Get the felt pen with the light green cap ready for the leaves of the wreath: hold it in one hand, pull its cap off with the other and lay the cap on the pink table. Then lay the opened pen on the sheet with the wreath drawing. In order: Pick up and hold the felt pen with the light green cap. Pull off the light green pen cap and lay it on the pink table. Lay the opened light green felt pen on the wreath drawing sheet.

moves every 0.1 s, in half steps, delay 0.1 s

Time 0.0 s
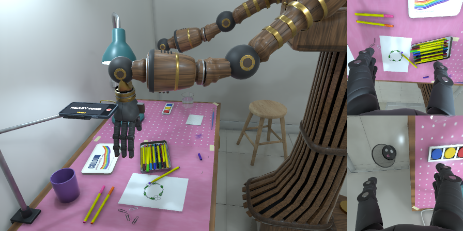C529 R482641589500600500481500402126t500425645i523574647m500574647r477574647e562553573 L460619418500600500519500598126t500576645i523426647m500426647r477426647e545560424

hold
Li500498499r500498499
Li500490495r500490495
Li500486493r500486493
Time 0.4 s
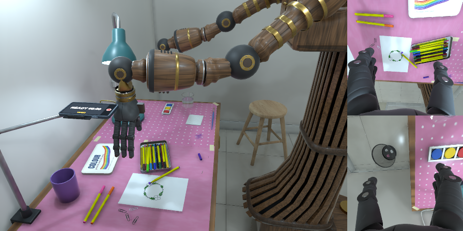C529 R482641589500600500481500402126t500425645i523574647m500574647r477574647e562553573 L460619418500600500519500598126t500576645i523423645m500426647r477423645e545560424

R500498500 Li500481489r500481489
Li500485491r500485491
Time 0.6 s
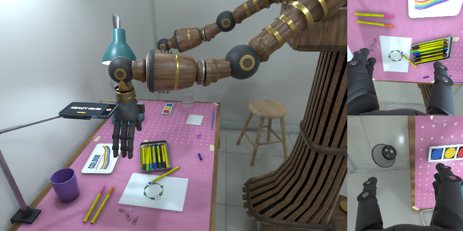C529 R482641589500600500481500402126t500425645i523574647m500574647r477574647e562553573 L460619418500600500519500598126t500576645i523415641m500426647r477415641e545560424

Li500488492r500488492
L502498499i500491493r500491493
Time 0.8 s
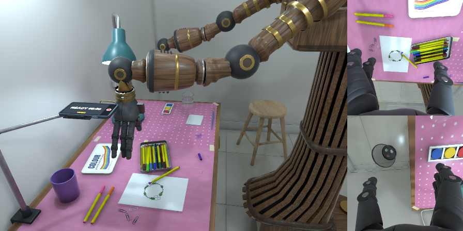C529 R482641589500600500481500402126t500425645i523574647m500574647r477574647e561553573 L460619418500600500519500598126t500576645i523405635m500426647r477405635e545560424

hold
hold
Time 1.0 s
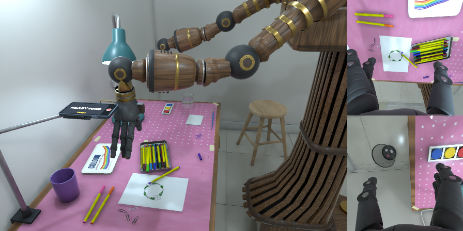C529 R482641589500600500481500402126t500425645i523574647m500574647r477574647e561553573 L460619418500600500519500598126t500576645i523399630m500426647r477399630e545560424

Ri500503499r500503499
Ri500511495r500511495
Ri500520489r500520489
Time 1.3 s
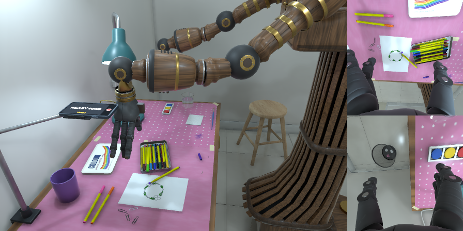C529 R482641589500600500481500402126t500425645i523575646m500574647r477575646e561553573 L460619418500600500519500598126t500576645i523398629m500426647r477398629e545560424

Ri500519489r500519489
Ri500513491r500513491
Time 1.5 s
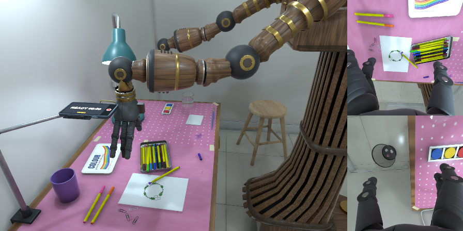C529 R482641589500600500481500402126t500425645i523588640m500574647r477588640e561553573 L460619418500600500519500598126t500576645i523398629m500426647r477398629e545560424

Ri500511491r500511491
hold
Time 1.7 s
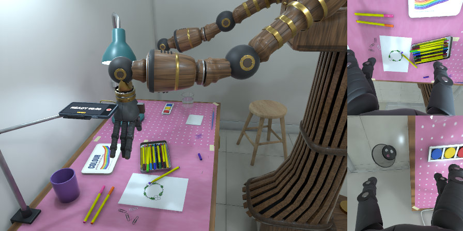C529 R482641589500600500481500402126t500424645i523596635m500574647r477596635e561553573 L460619418500600500519500598126t500576645i523398629m500426647r477398629e545560424

Ri500505496r500505496
Rt500501500m500499500 Lt500499500m500501500
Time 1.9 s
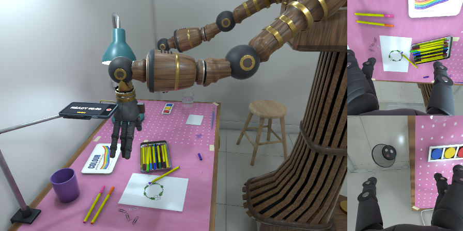C529 R482641589500600500481500402126t500424645i523601630m500574647r477601630e561553573 L460619418500600500519500598126t500576645i523398629m500426647r477398629e545560424

Rt500509500m500491500 L504500505500504500500t500491500m500509500
Rt500512500m500488500 L509502510500508500500t500488500m500512500
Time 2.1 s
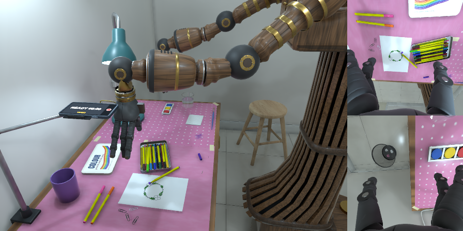C529 R482641589500600500481500402126t500425645i523602629m500573647r477602629e561553573 L460619418500600500519500598126t500575645i523398629m500426647r477398629e545560424

Rt500511499m500489499 L518506517500516500500t500489500m500511500
Rt500509499m500490499 L526510527499524503500t500492499m500511499
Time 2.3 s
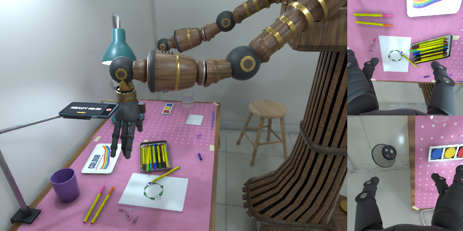C529 R482641589500600500481500402112t500434646i523602629m500563647r477602629e561553573 L461619419500600500523500597112t500566646i523398629m500436647r477398629e547562424

Rt500507500m500489500 L532514534499530503500t500493500m500511500
Rt500506500m500488500 L533514536498534501500t500494500m500512500
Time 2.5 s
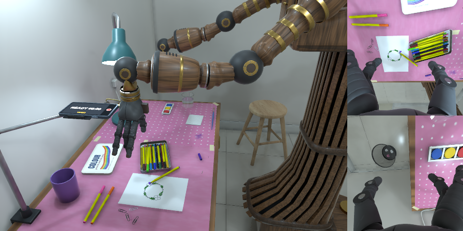C529 R482641589500600500481500402101t500439645i523602629m500557646r477602629e561553573 L464620422499600500533501594100t500561645i523398629m500443647r477398629e552567425

Rt500506500m500488499 L526518534498536501500t500493500m500512499
Rt500507500m500488494 L518522530498538501500t500493499m500512494
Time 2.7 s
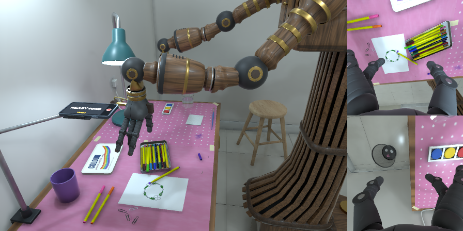C529 R482641589500600500481500402090t500442645i523602629m500549647r477602629e561553573 L468622426499600499546502589090t500558646i523398629m500450647r477398629e555571426

Rt500508499m500487488 L509524527500536500500t500492499m500512489
Rt500509500m500487486 L503524522501536502500t500492500m500513486
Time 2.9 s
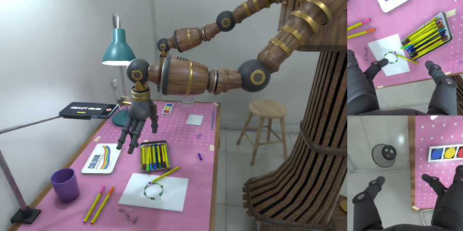C529 R482641589500600500481500402078t500446645i523602629m500541643r477602629e561553573 L469625429498600499559502581077t500554645i523398629m500459643r477398629e556572428

Rt500509497m500489490 L501526523499536503500t500491498m500510490
Rt500510494m500490495 L501526523498536501500t500490494m500503495
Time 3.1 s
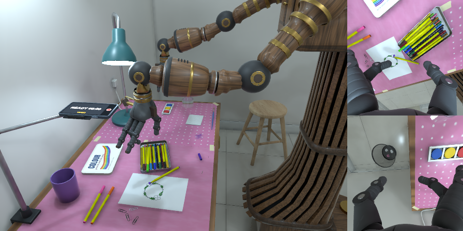C529 R482641589500600500481500402067t500449645i523602629m500534635r477602629e561553573 L469627431497600499567502574067t500551645i523398629m500466636r477398629e557573428

Rt500510491m500491499 L501524523498536501500t500490490m500502498
Rt500511488m500495500 L501524523499536503500t500490488
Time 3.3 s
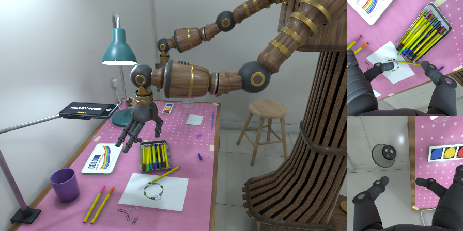C529 R482641589500600500481500402051t500457641i523602629m500526631r477602629e561553573 L470631434497600499579503561055t500543642i523398629m500470631r477398629e557574432

Rt500511489m500495500 L499524523499536503500t500489492m500504499
Rt500509493m500495500 L495524525499536503500t500492500i500504503m500511496r500504503
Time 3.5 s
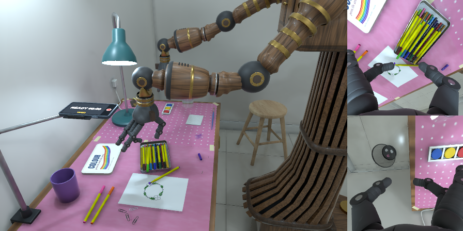C529 R482641589500600500481500402043t500463636i523602629m500523631r477602629e561553573 L470633437496600499585504553049t500537636i523398629m500471631r477398629e558575432

Rt500507497 L493524530499536503500t500501500i500500499m500499500r500500499
Rt500506500 L492522532499536503500t500501496i500499499m500496501r500499499
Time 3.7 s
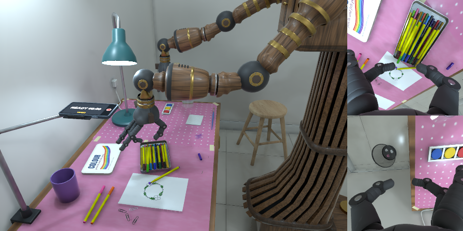C529 R482641589500600500481500402034t500469629i523602629m500520631r477602629e561553573 L469636439495600499591505540039t500532633i523399630m500475629r477399630e558575434

Rt500507501 L490520528499534503500t500500495
Rt500506500 L492518526498530501500t500501499m500502500
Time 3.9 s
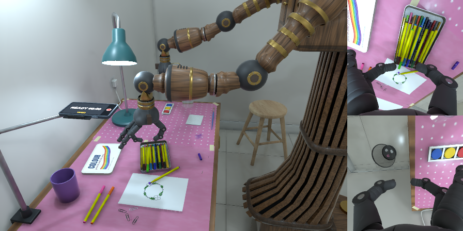C529 R482641589500600500481500402028t500473629i523602629m500518631r477602629e561553573 L468638443494600499596506527041t500532632i523399630m500473630r477399630e557575437

Rt500505500 L494514521498524501500t500496500i500503503m500511496r500503503
Rt500500499m500499499 L496510514499516503500t500499500i500499500m500499501r500499500
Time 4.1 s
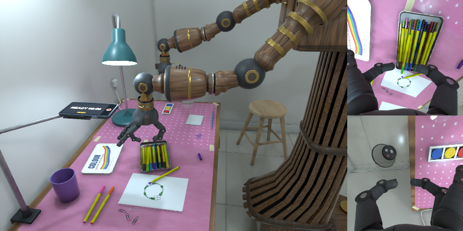C529 R482641589500600500481500402024t500477629i523602629m500518631r477602629e561553573 L467641446494600499599506513041t500532630i523398629m500473630r477398629e555573440

Rt500501499i500498502m500495498r500498502 L498504507501508502500t500499499
Rt500502500i500501500m500501500r500501500 Li500499499r500499499
